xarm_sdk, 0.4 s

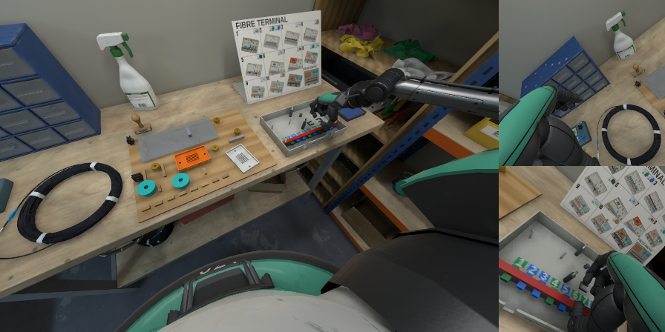R 467 -405 972, 5 2 -100, 99 13 5, 16, tips 17 25 106, 17 68 108, 7 44 74, -10 40 66, -21 39 60. L 361 378 1301, 0 -1 -100, -99 -16 0, 96, tips 15 12 123, 21 -106 124, 4 -106 125, -13 -107 122, -28 -104 102. Base. Head -18 52. Camera 95 -23 1364, 54 -19 -82, -30 -95 2
right.set_servo_cartesian([467.4, -404.9, 971.9, 176.9, -0.6, 97.7])
right.set_gripper_position(138)
right.move_thumb(17.3, 25.3, 106.0)
right.move_index(17.2, 68.3, 107.8)
right.move_middle(6.6, 43.6, 74.1)
right.move_ring(-9.6, 39.9, 65.7)
right.move_little(-21.3, 39.1, 59.6)
left.set_servo_cartesian([361.4, 377.8, 1301.4, -180.0, -0.4, -80.6])
left.set_gripper_position(850)
left.move_thumb(15.1, 12.0, 123.1)
left.move_index(21.1, -105.7, 124.2)
left.move_middle(4.0, -106.2, 125.3)
left.move_ring(-12.5, -106.9, 121.5)
left.move_little(-28.1, -104.4, 102.2)
base.move(0.0, 0.0, 0.0)
head.move(-17.6, 51.9)

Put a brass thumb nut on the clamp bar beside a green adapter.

right.set_servo_cartesian([467.4, -404.8, 976.7, 177.0, -0.6, 97.8])
right.set_gripper_position(157)
right.move_thumb(17.3, 23.4, 110.0)
right.move_index(17.2, 72.3, 113.8)
right.move_middle(5.7, 43.6, 78.1)
right.move_ring(-9.7, 40.0, 65.0)
right.move_little(-21.1, 39.1, 59.7)
left.set_servo_cartesian([361.0, 377.9, 1301.5, -180.0, -0.4, -80.6])
